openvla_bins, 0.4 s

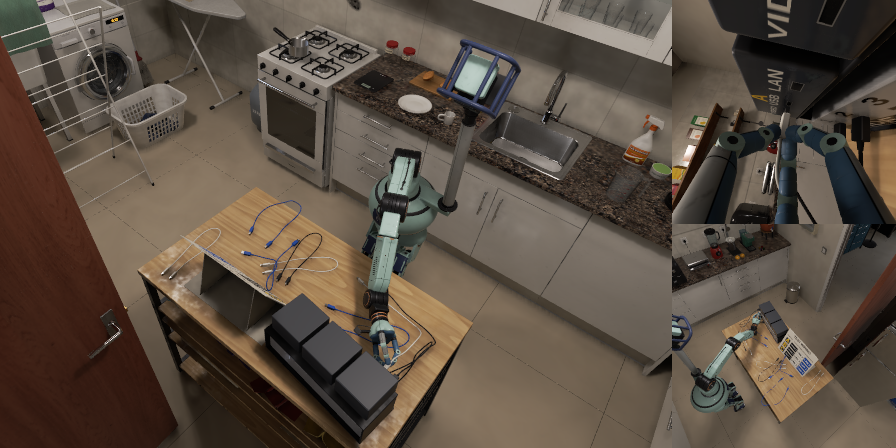R 171 453 1557, 11 70 -70, 26 66 70, 4, tips 0 -12 147, 8 5 146, -1 8 143. Base. Camera 1574, 6 -69 -72

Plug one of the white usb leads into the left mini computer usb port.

129 128 129 126 134 136 10 128 128 128 128 128 128 128 128 128 128 128 128
